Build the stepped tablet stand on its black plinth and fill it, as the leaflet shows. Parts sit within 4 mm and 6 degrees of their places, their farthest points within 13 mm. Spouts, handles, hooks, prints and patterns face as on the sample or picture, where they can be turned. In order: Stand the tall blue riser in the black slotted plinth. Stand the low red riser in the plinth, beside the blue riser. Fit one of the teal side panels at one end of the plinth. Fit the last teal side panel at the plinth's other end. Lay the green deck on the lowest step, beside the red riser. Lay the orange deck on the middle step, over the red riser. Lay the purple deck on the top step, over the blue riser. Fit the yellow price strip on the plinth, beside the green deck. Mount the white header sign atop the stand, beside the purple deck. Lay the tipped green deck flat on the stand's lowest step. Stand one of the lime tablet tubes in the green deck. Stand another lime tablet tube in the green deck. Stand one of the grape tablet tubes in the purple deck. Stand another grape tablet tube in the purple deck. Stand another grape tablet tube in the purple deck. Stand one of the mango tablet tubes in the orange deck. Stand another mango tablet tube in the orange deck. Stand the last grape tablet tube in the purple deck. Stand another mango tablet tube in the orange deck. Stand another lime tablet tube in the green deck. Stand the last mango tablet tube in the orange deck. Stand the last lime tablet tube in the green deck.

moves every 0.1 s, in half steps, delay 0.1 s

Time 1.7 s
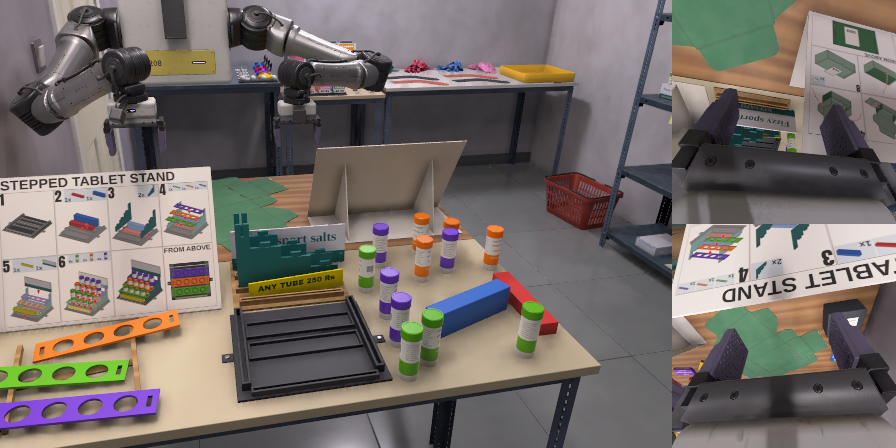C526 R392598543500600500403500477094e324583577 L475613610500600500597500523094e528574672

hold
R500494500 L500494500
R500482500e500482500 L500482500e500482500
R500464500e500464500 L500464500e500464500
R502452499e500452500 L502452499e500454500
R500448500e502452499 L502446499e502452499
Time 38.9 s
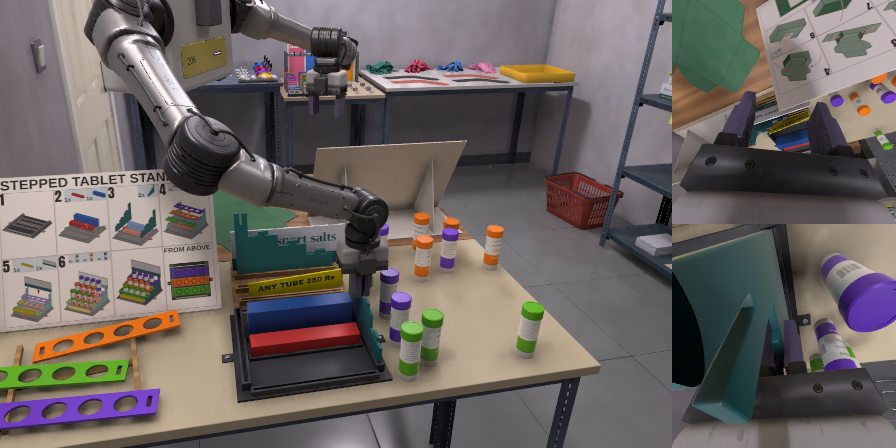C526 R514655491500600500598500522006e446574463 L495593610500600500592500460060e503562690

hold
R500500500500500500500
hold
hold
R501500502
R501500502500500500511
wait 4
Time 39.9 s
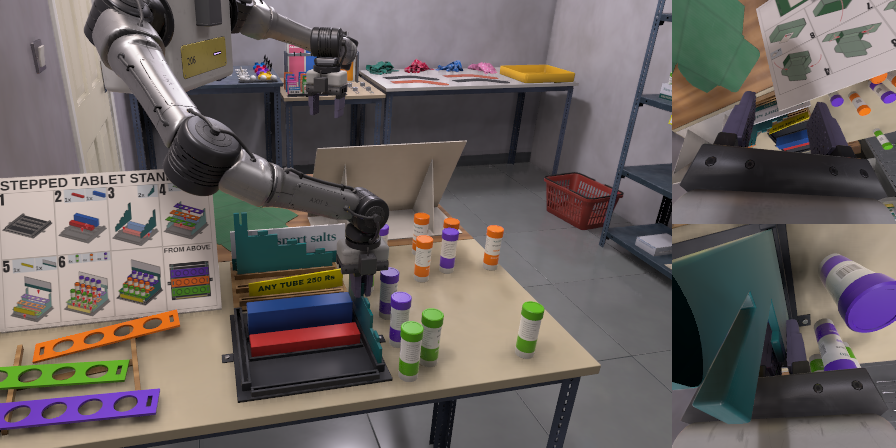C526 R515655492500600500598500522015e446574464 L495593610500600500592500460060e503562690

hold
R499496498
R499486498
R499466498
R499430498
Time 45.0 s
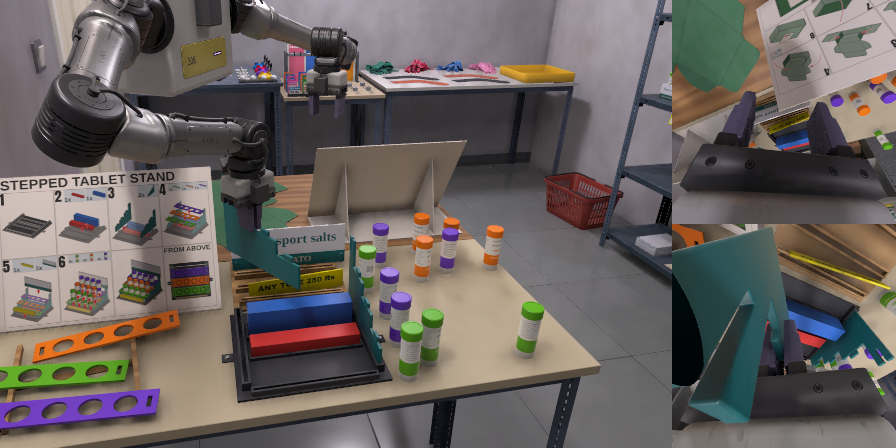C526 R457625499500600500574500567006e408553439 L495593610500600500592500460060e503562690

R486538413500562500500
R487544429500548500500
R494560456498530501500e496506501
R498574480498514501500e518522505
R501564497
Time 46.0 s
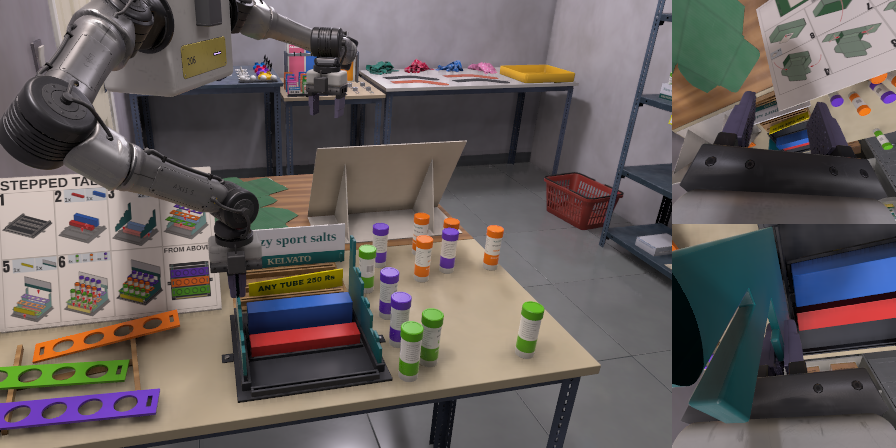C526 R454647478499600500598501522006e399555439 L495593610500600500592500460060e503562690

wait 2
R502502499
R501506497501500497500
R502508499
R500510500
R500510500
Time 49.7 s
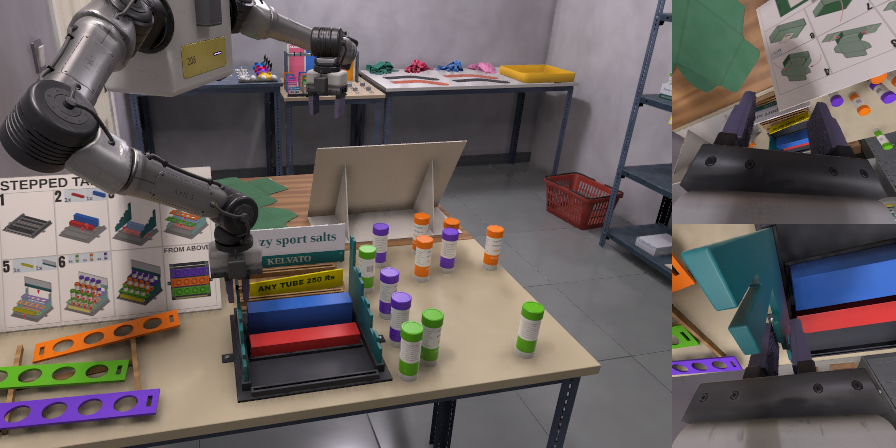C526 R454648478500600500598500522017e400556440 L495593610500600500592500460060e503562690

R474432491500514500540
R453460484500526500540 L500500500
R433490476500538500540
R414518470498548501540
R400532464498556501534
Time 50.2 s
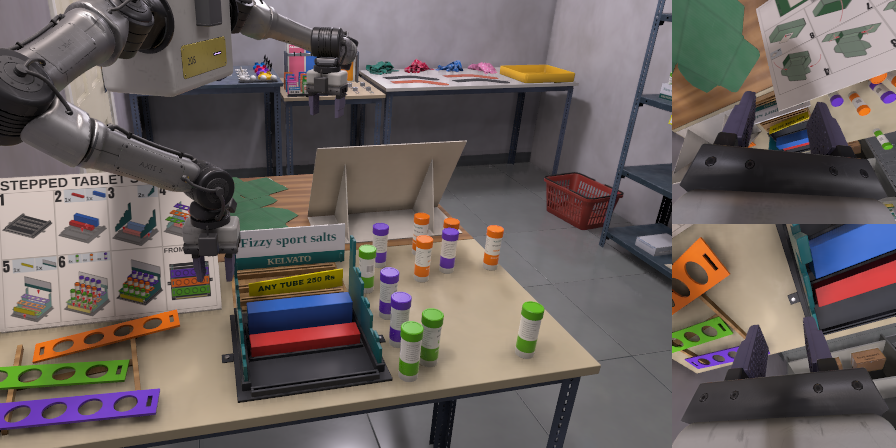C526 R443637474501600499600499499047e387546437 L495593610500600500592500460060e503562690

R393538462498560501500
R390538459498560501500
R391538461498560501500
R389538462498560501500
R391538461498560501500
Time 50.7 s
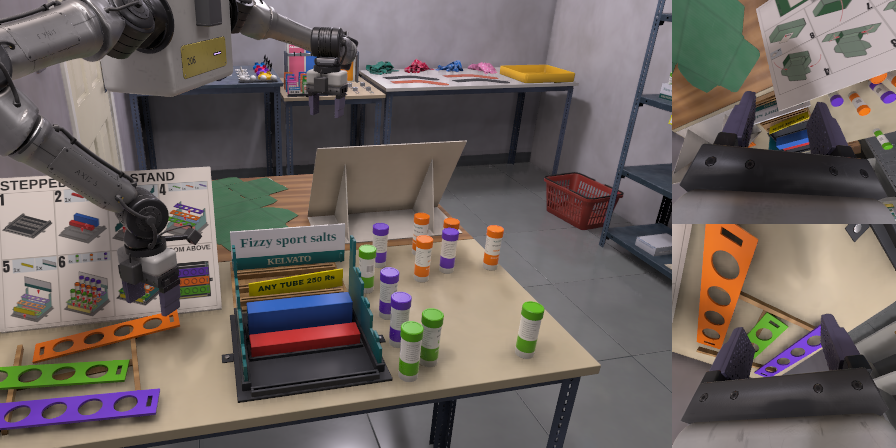C526 R414647463499600498585500447077e373537439 L495593610500600500592500460060e503562690

R391536461498560501500
R391536461500560500500
R391538461501562502500
R397536464499558503500
R405532468499554503500
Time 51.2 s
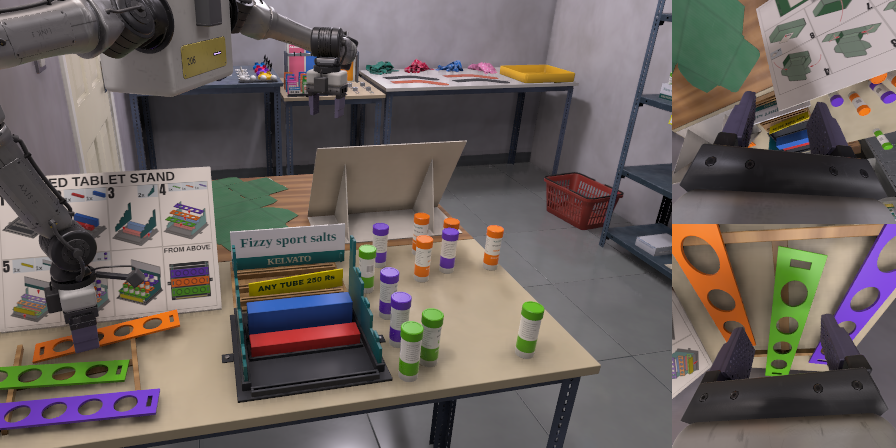C526 R385657453497600499545500410077e368532440 L495593610500600500592500460060e503562690

R425526476498542501500
R450518484498528501500
R477508491500516500500
R492502496
hold
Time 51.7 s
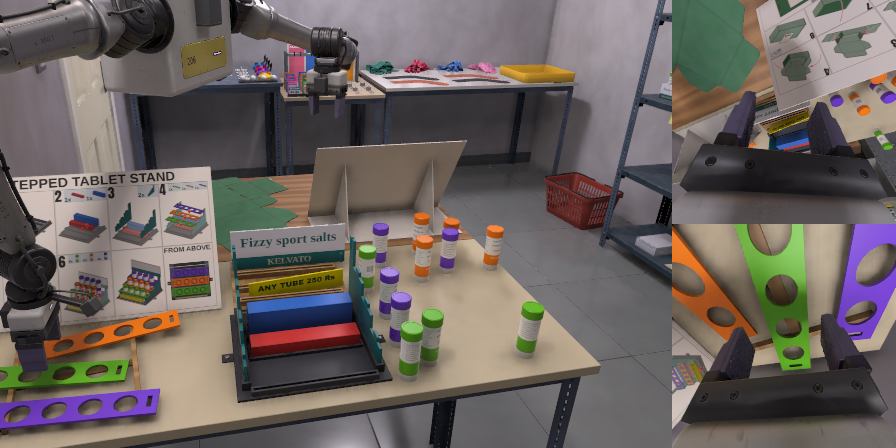C526 R371662448496600499518500402077e368535440 L495593610500600500592500460060e503562690

hold
R500502500500500500493
R500512500498500501500
R499524498
R499542498499500503500
R499552498
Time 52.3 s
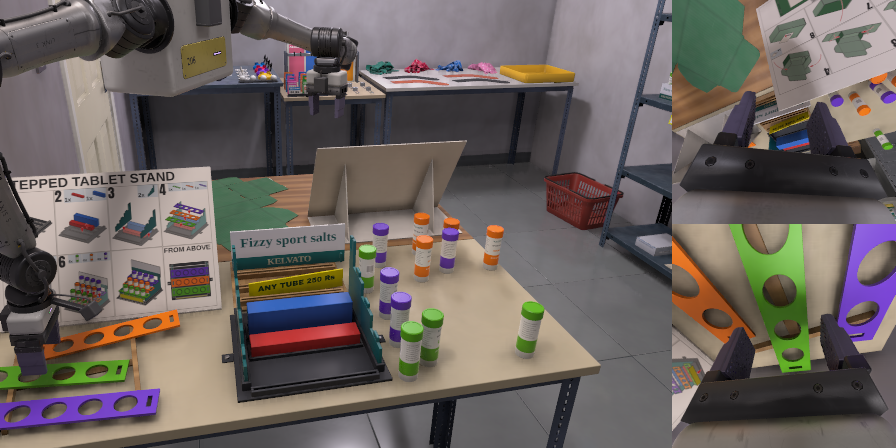C526 R371664448496600499518500402072e369537440 L495593610500600500592500460060e503562690

R500548500
R500532500
R499516498
R500504500500500500481
hold
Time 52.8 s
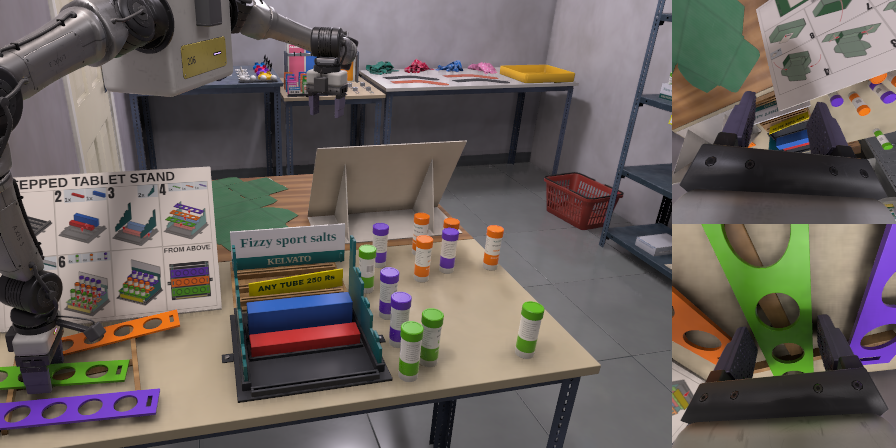C526 R371674447495600499518500402070e374547440 L495593610500600500592500460060e503562690

hold
hold
hold
hold
R500498500
R500486500
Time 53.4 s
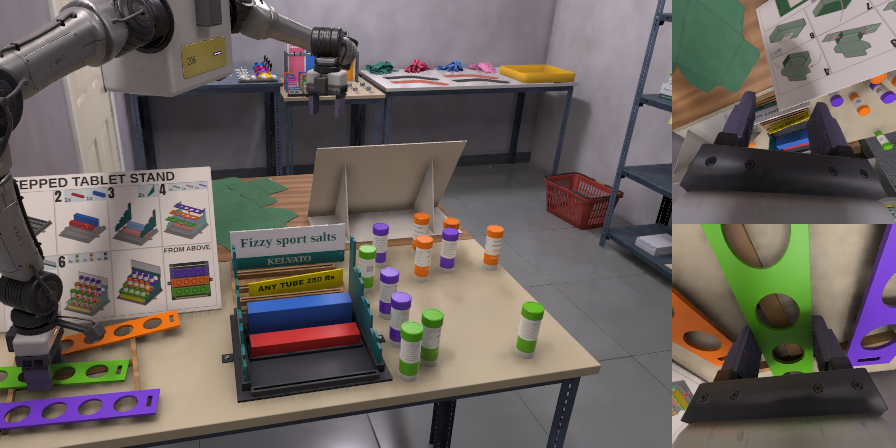C526 R371674447495600499518500402058e374547440 L495593610500600500592500460060e503562690

R503468501500500500490
R514448500
R532438500
R566442504
R596450509501498497500
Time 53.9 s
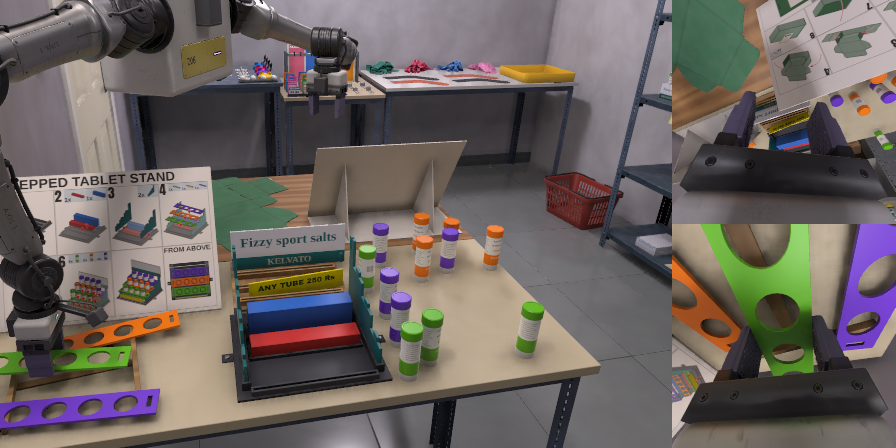C526 R374665447495600499518500402058e370537440 L495593610500600500592500460060e503562690

R616454510
R621456509
R621456509502498499500 L500500500
R621456509
R618462509501498497500
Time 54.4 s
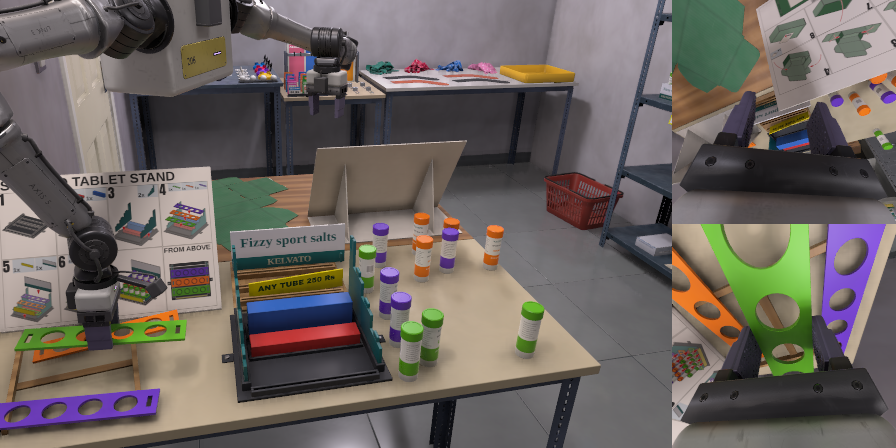C526 R403652450496600499519500402058e369533440 L495593610500600500592500460060e503562690

R618472509
R621484509
R627492508501500497500
R629494508501498497500e578544493
R629494508
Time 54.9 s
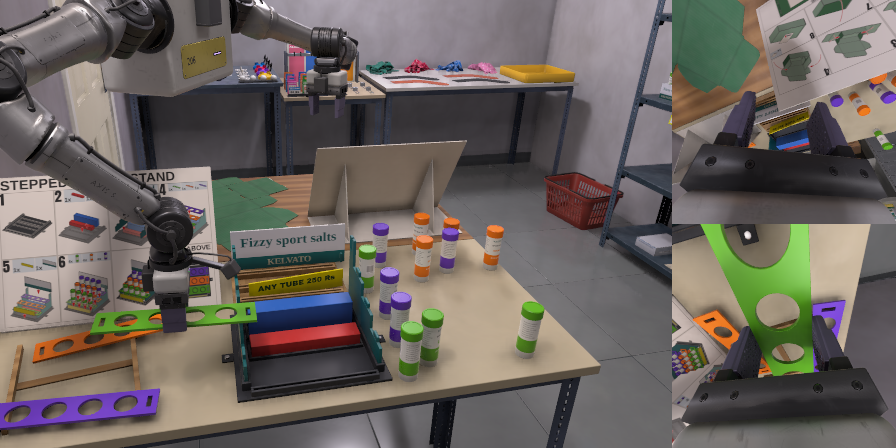C526 R435645452497600500520500402058e380541438 L495593610500600500592500460060e503562690

R629494508499498498500
R628496509501498497500
R628496509
R625496509
R613502509
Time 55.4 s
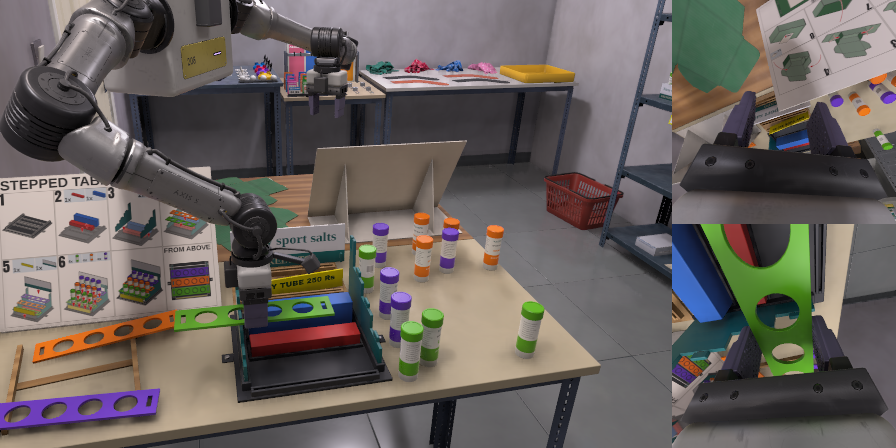C526 R469644455499600500521500402058e403552439 L495593610500600500592500460060e503562690

R593512509501500497500
R562540506e563528525
R536562502
R514560500499498498500
R502544499
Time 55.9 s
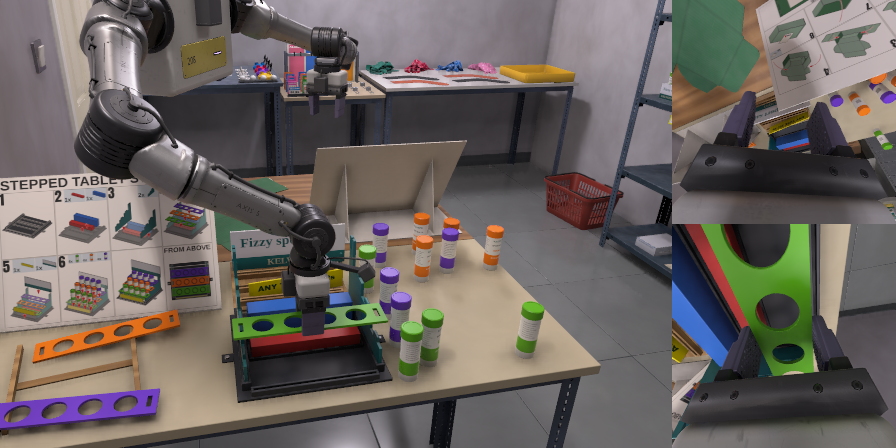C526 R490651457499600501522501402058e423561445 L495593610500600500592500460060e503562690

R499522498
hold
R500500500
hold
hold
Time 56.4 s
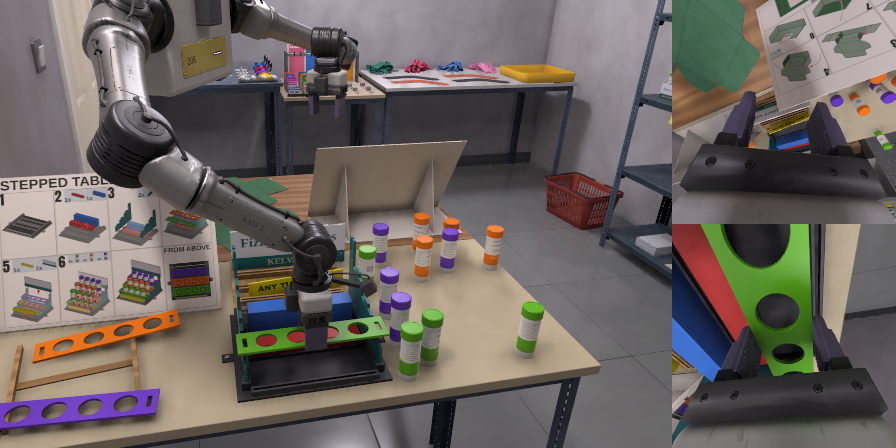C526 R491657457500600500522500403058e424564447 L495593610500600500592500460060e503562690

hold
R500502500
R499506498501502502500
R497508499
R499508498
R499510498
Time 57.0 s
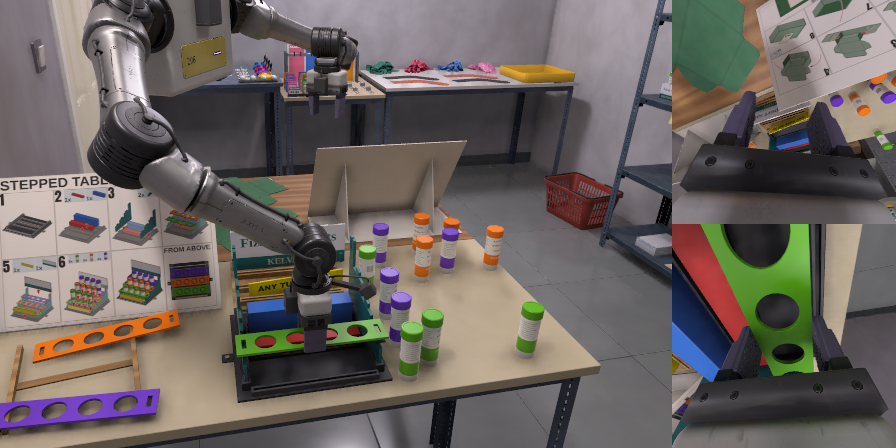C526 R490658456499600501522501402058e425565447 L495593610500600500592500460060e503562690

R500510500
R500508500
R502508499
R502510499
R500510500
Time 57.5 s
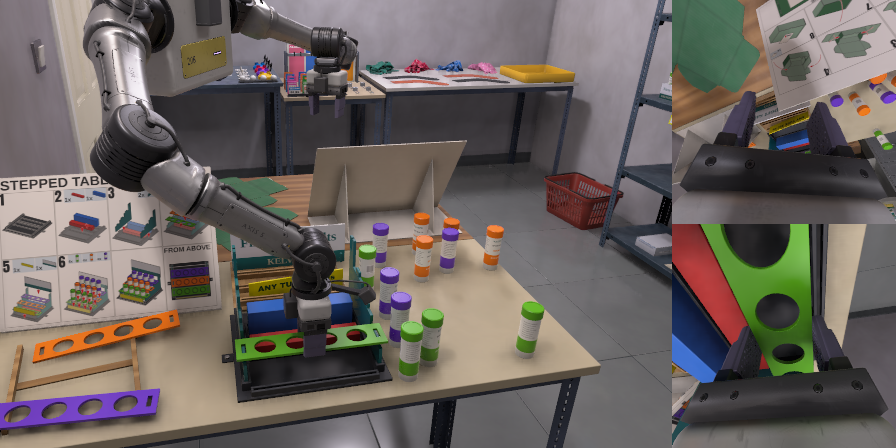C526 R490661456499600501522501402058e425566448 L495593610500600500592500460060e503562690

R498510501
R500510500
R500508500
hold
hold
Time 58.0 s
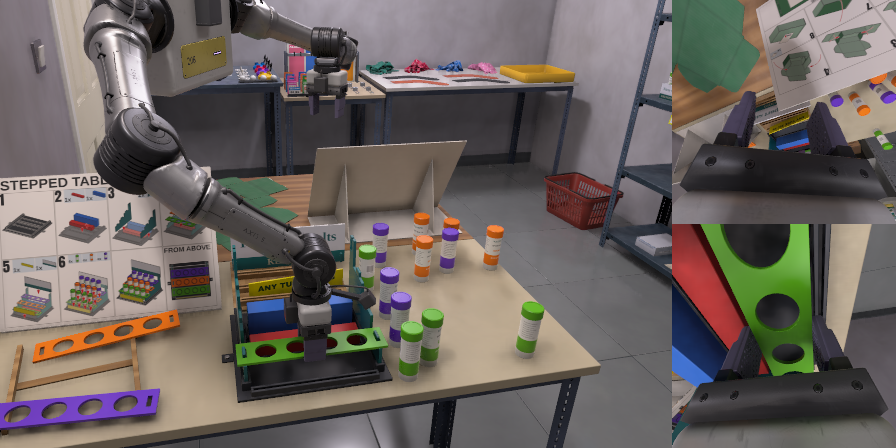C526 R490663456499600501522501402058e426568449 L495593610500600500592500460060e503562690

R500500500
hold
hold
hold
R500500500500500500510
R500500500500500500509
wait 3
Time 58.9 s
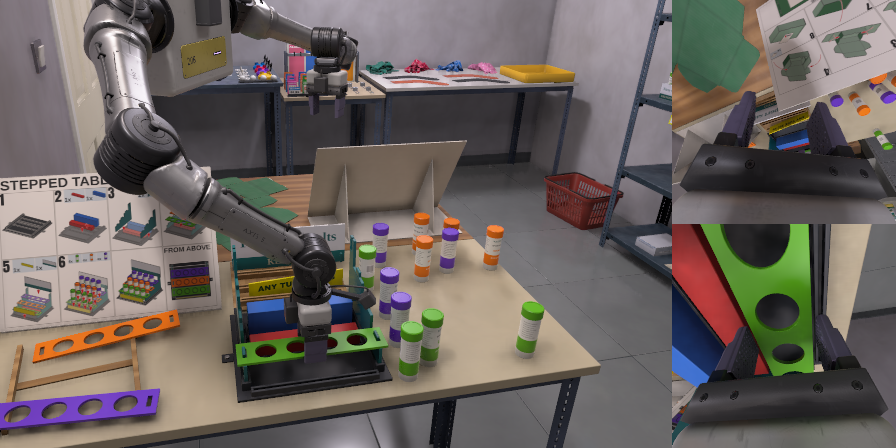C526 R490663456499600501522501402067e426568449 L495593610500600500592500460060e503562690

hold
R500496500
R500482500
R491464501500500500510
R475446505
R451436510499498498500 L500500500
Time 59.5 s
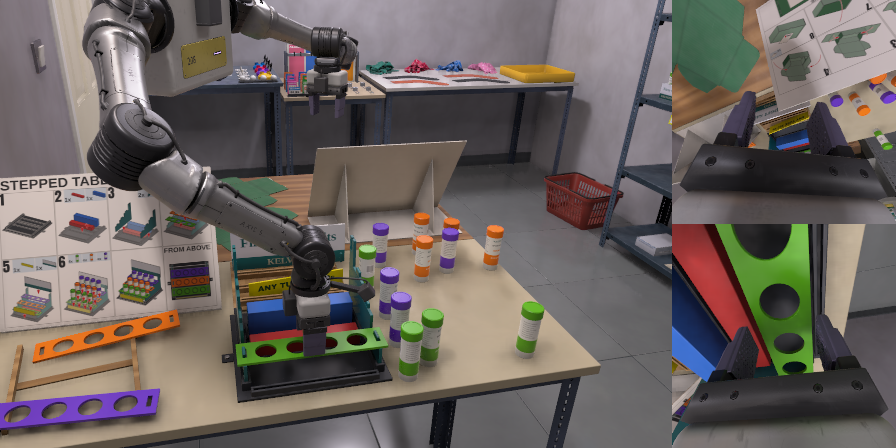C526 R489658457499600501522501402067e424566448 L495593610500600500592500460060e503562690

R422432517499496498500
R403438521501496497500
R401448522502496499500
R401464522502496499500
R393482525502496499500
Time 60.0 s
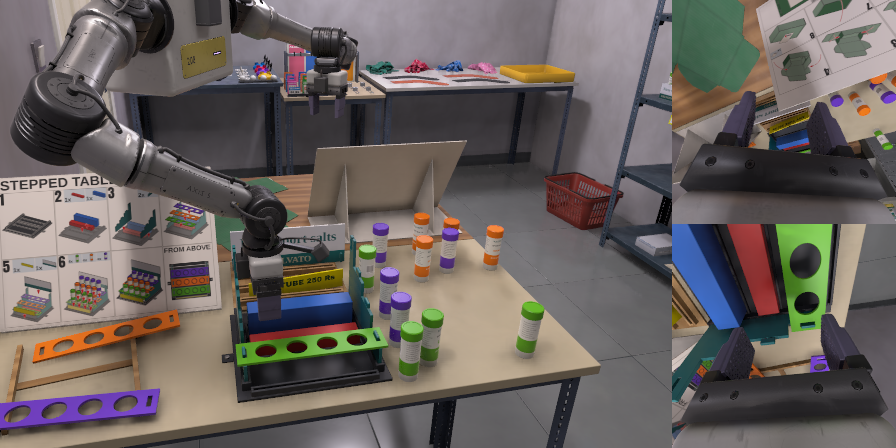C526 R468642461502600500525500403077e404553439 L495593610500600500592500460060e503562690

R380502527502496499500
R380516527501496497500
R386526525502496496500
R384536526503496498500
R382542526502496499500
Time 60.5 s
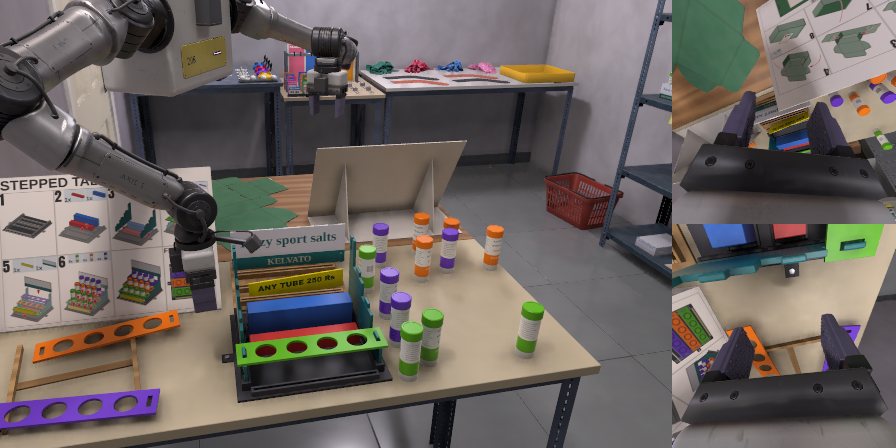C526 R437644468504600501528500404077e383544438 L495593610500600500592500460060e503562690

R383544527501496497500
R383544527501496497500
R382544526501496497500
R383542524501496497500
R392540523501496497500
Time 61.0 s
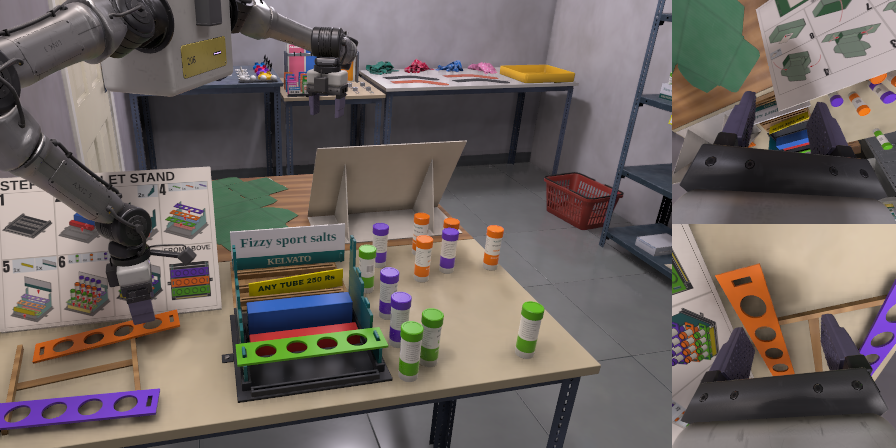C526 R406656474507600502532500405077e374542439 L495593610500600500592500460060e503562690

R408534522502496499500
R435524515502496499500
R464512508
R485506503
R497502499
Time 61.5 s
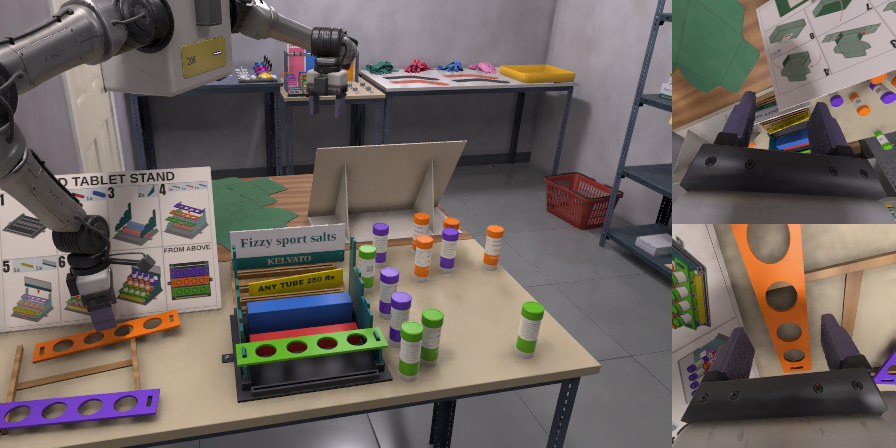C526 R388663479508600503534500406077e372545440 L495593610500600500592500460060e503562690

hold
hold
R501510497498500501493
R501522497e514520500
R502540499
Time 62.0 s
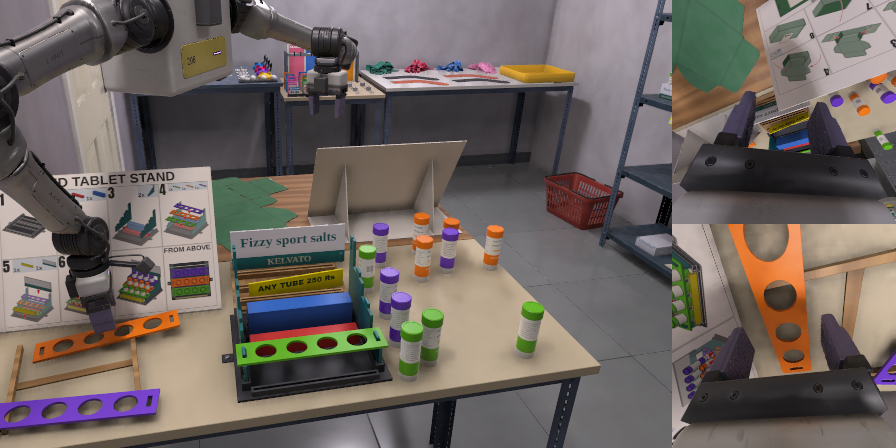C526 R388664478508600502534500406077e372545440 L495593610500600500592500460060e503562690

R503550498500498500500
R498546501
R499530498
R499514498
R500504500500500500480
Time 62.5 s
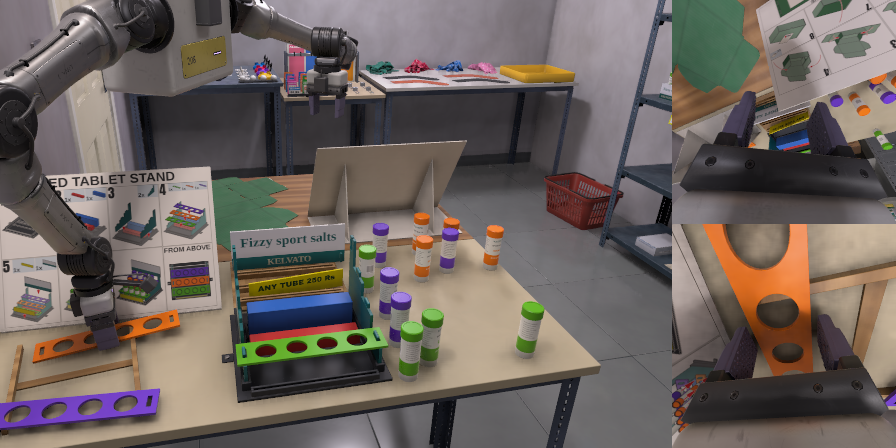C526 R388674478507600503535500406070e377554441 L495593610500600500592500460060e503562690

hold
hold
hold
R500498500
R500484500
R502466499
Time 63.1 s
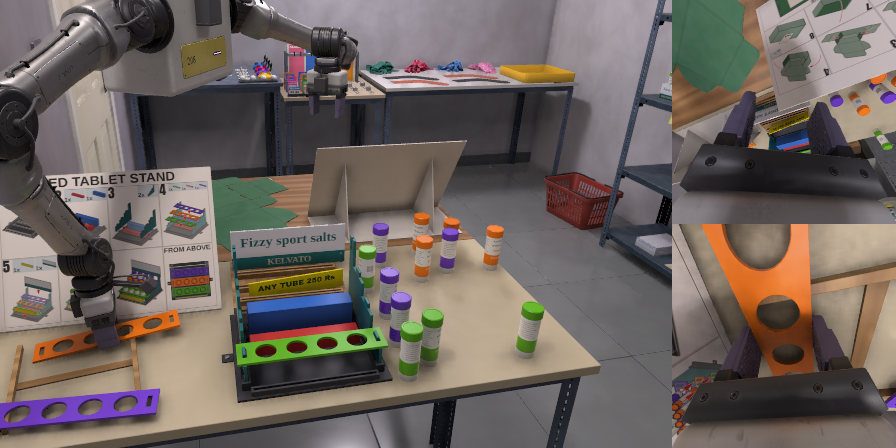C526 R388674478507600503535500406058e377555441 L495593610500600500592500460060e503562690

R511442498
R525422497498502501500
R547404497
R561394497500502500500
R568392497501502502500
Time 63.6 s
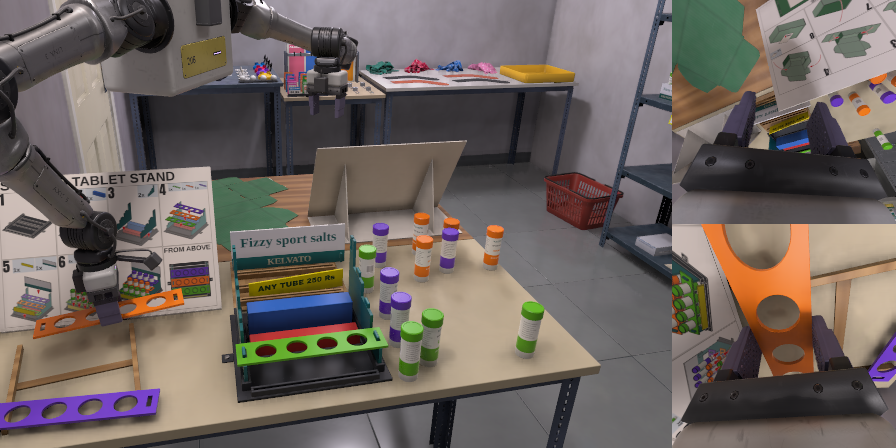C526 R393658478507600502534499406058e372541440 L495593610500600500592500460060e503562690

R568392497501502502500
R567396498500502500500
R565404496498502501500
R573432496498504501500
R584462495
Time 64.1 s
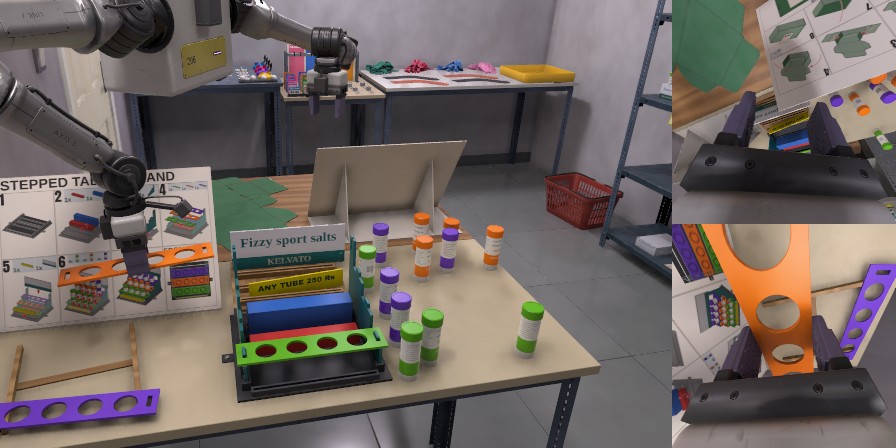C526 R410630477505600501532499405058e365524441 L495593610500600500592500460060e503562690

R603488495501504502500
R619502493499504503500
R629512494499506503500
R629518494498506501500
R626524493498506501500e599570495
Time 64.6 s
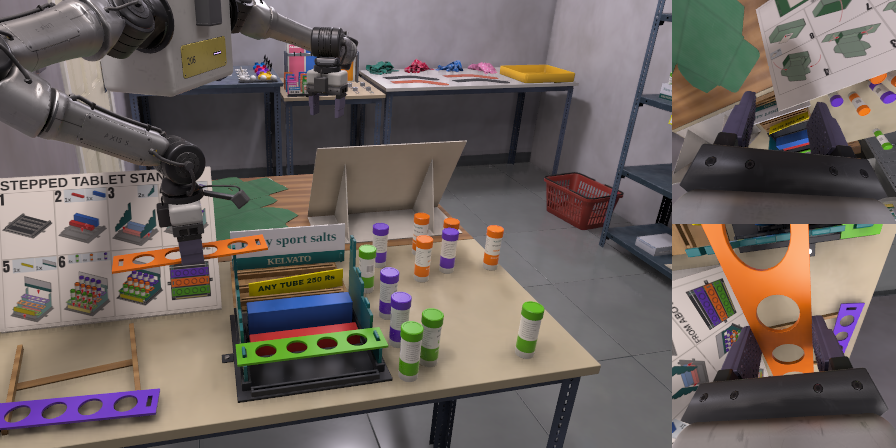C526 R438626475503600501528500404058e377538438 L495593610500600500592500460060e503562690

R624528493498504501500e604564504
R625528492498504501500
R620530495499504503500
R615530494498504501500
R600532494498504501500
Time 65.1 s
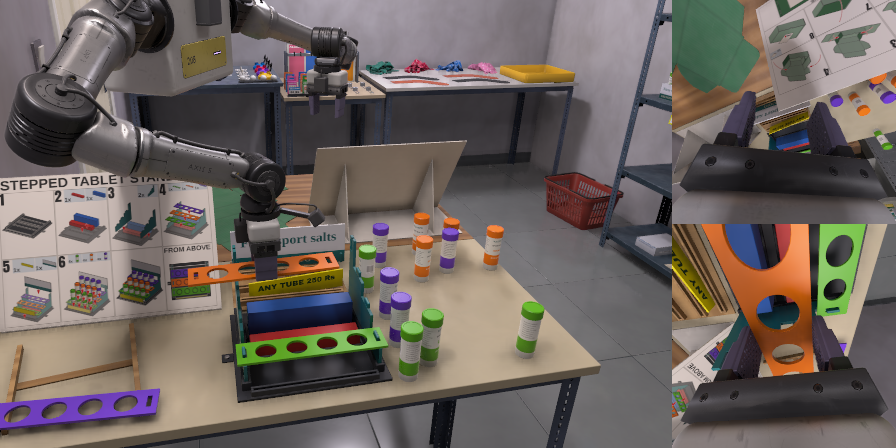C526 R471633474501600500524500403058e404555440 L495593610500600500592500460060e503562690

R567548495498504501500
R537566497
R511564498
R502546499
R499522498
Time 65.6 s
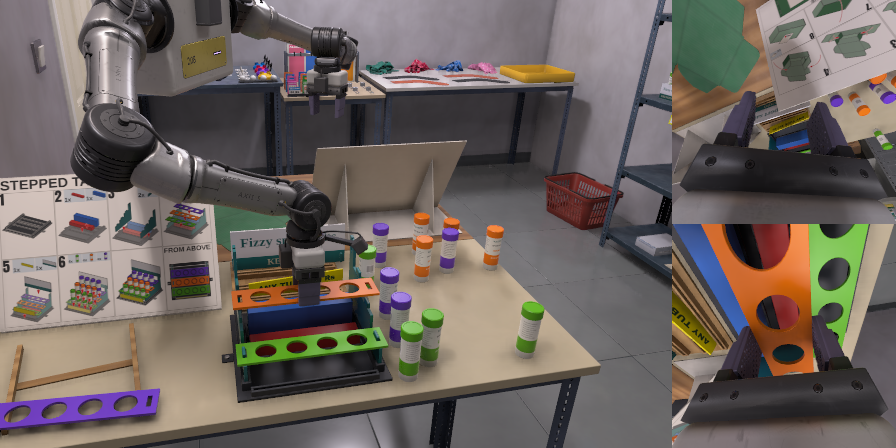C526 R487646473500600500522500402058e418566446 L495593611500600500592500460060e503562690

R499506498
hold
hold
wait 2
R500502500
R500506500
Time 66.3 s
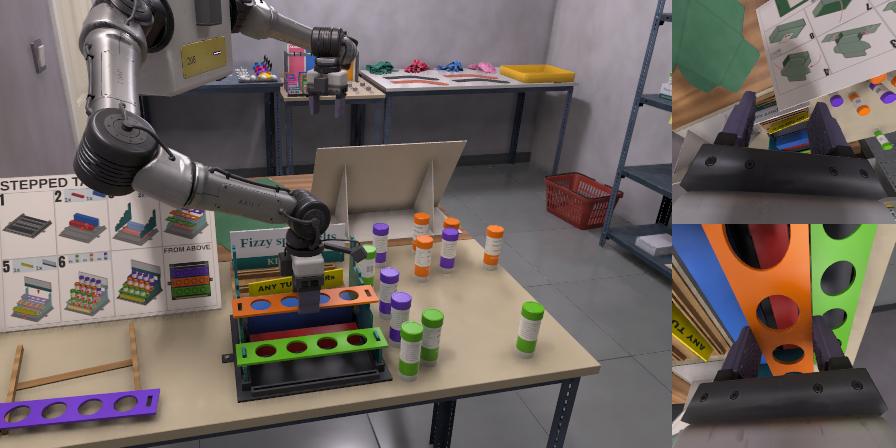C526 R487649473500600499522499402058e419567447 L495593610500600500592500460060e503562690

R500508500
R498510501
R498510501e506498501
R500510500
R502510499
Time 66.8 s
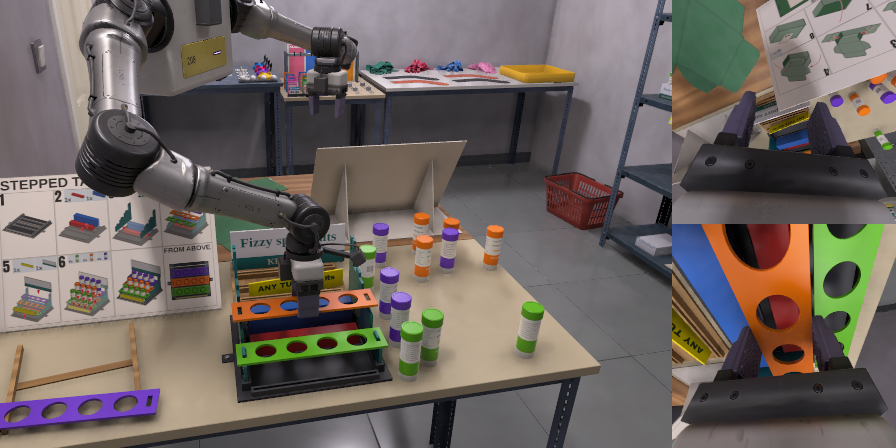C526 R487652473500600499522499402058e419568447 L495593610500600500592500460060e503562690

R500510500
R500510500
R500510500
R500510500
R500510500
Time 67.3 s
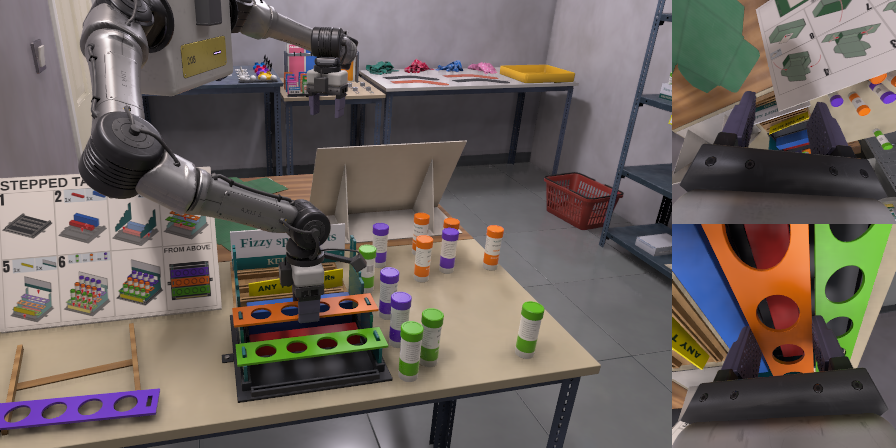C526 R487655473500600499522499402058e420569448 L495593610500600500592500460060e503562690

R500508500
hold
R500504500500500500500
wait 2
R500500500
hold
L500500500
hold
R501500502500500500510
R501500502500500500509
hold
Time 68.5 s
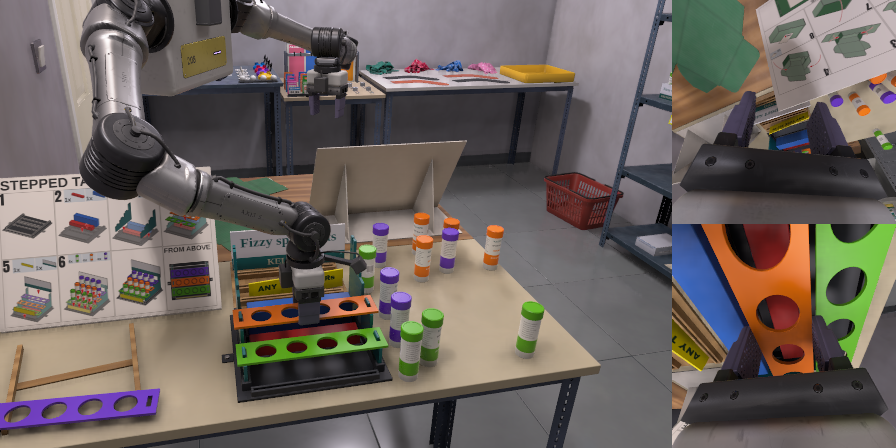C526 R487655473500600500522500402058e420569448 L495593610500600500592500460060e503562690

R500500500
hold
hold
R500496500
R500484500
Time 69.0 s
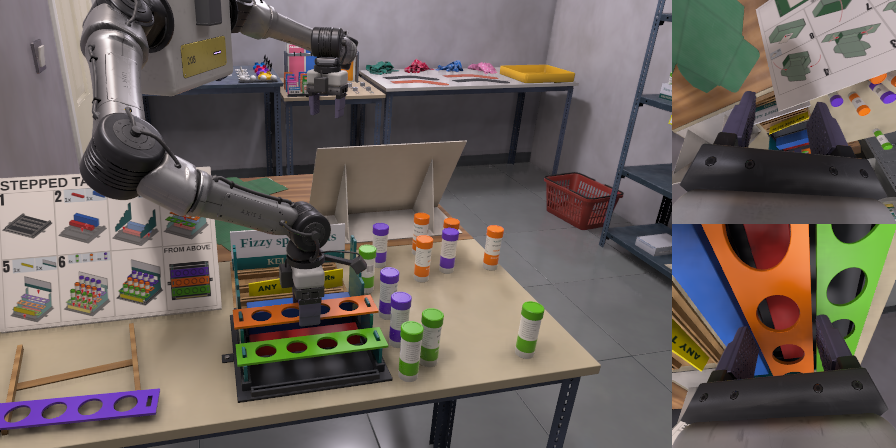C526 R487655473500600500522500402067e420570448 L495593610500600500592500460060e503562690

R493468497500500500510
R480450489
R458446478500502500500 L500500500
R429454464
R405468454
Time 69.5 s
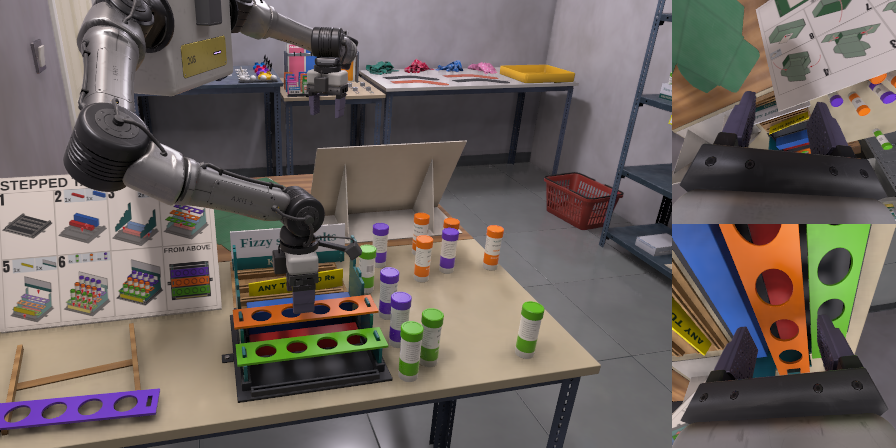C526 R483646471500600500522500402074e414564444 L495593610500600500592500460060e503562690

R392480448500502500500
R392492448
R393508447501502502500
R394522449501502502500
R393532447
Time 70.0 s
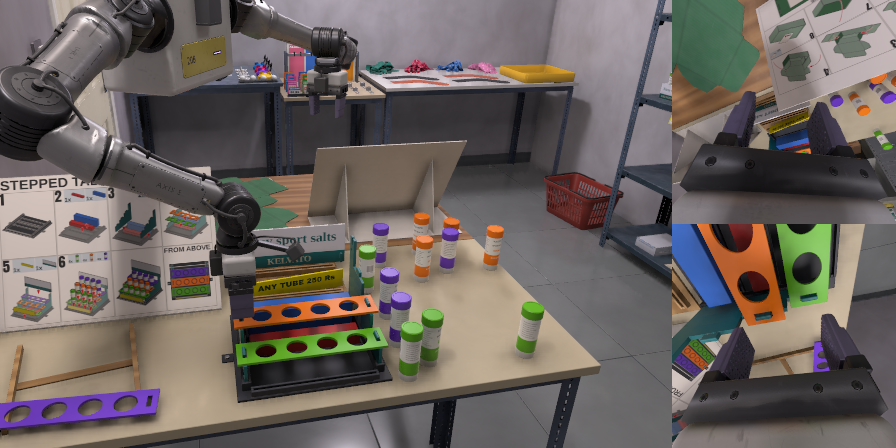C526 R456642458500600500520500402077e391550438 L495593610500600500592500460060e503562690

R393536447500502500500
R393536447500504500500
R392538448
R392538446
R393538447500502500500
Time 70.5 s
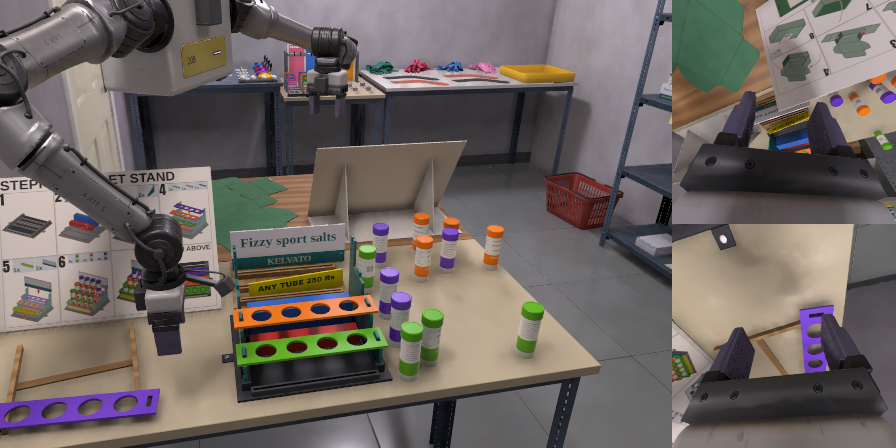C526 R428651444500600500518500402077e377541438 L495593610500600500592500460060e503562690

R393536447
R394536449500502500500
R402534453498502501500
R418528459498502501500
R444520471
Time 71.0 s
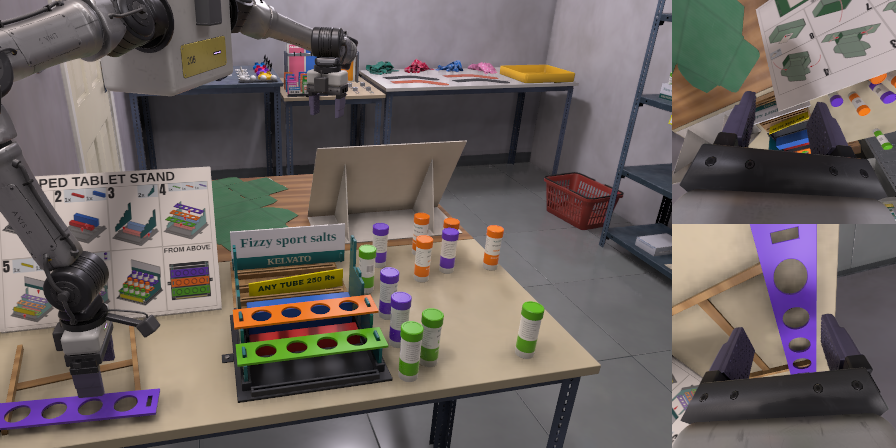C526 R400661430500600500516500401077e373538439 L495593610500600500592500460060e503562690

R467510484
R485504493
R496502498
hold
hold
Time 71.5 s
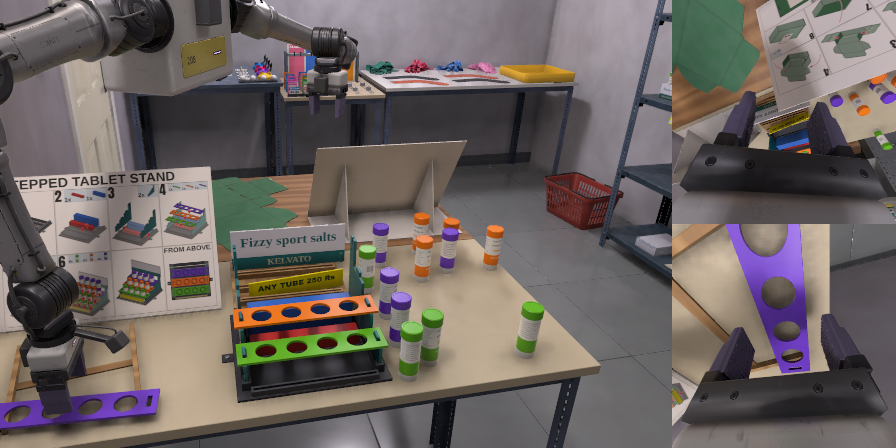C526 R392664426500600500516500401077e372539439 L495593610500600500592500460060e503562690

R501510502500500500493
R501524502
R501542502
R500552500
R503546501
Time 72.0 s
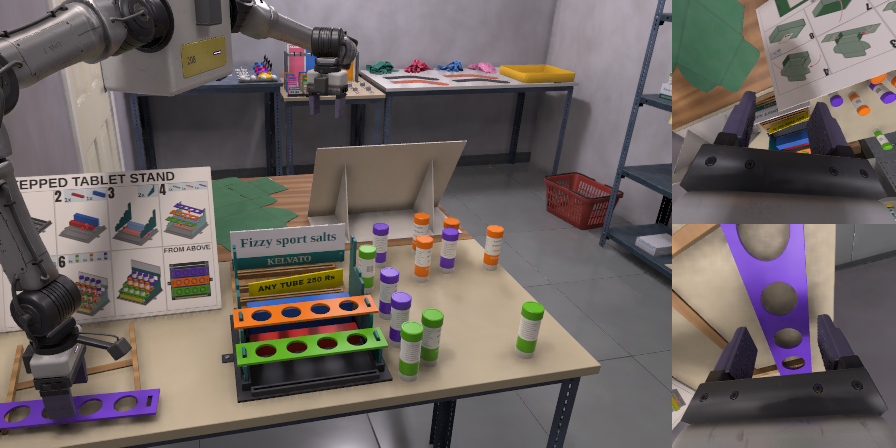C526 R392668426500600500516500401070e374544439 L495593610500600500592500460060e503562690

R500532500500500500480
R499516498e514514500
Re509504499
hold
R500500500
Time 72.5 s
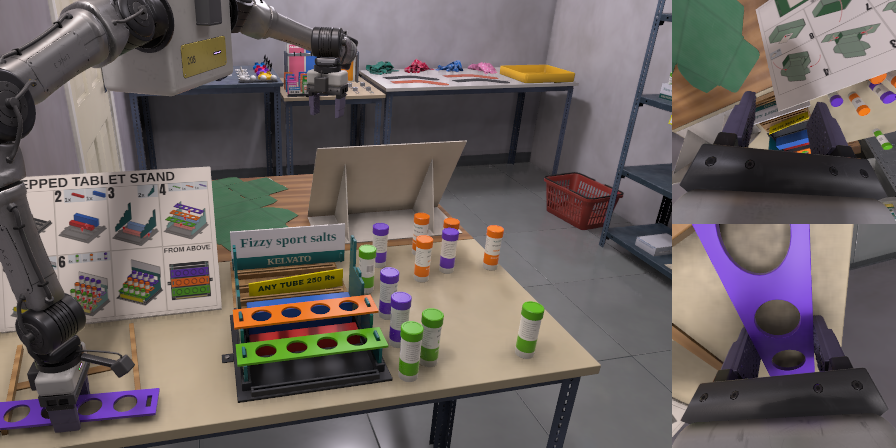C526 R392676426500600500516500401058e377550440 L495593610500600500592500460060e503562690

R500486500
R501470502500500500490
R509448506
R526436516
R554436536
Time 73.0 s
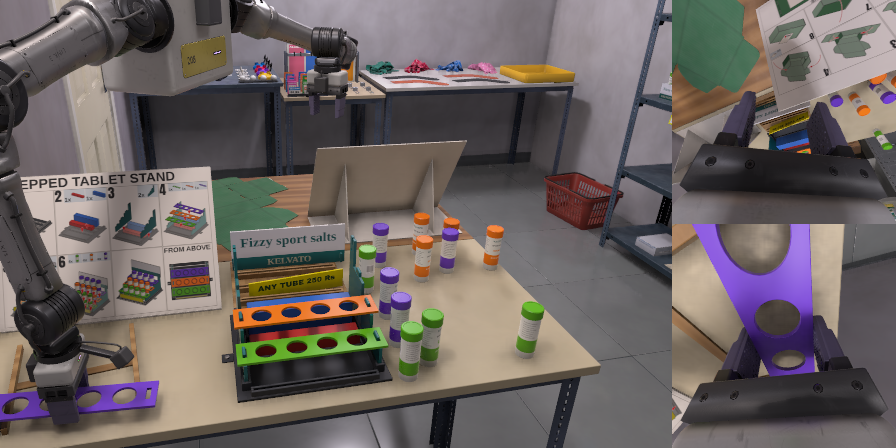C526 R392670426500600500516500401058e375545439 L495593610500600500592500460060e503562690

R576442554
R589444563500498500500
R593442565
R596446565502498499500
R596450565502498499500
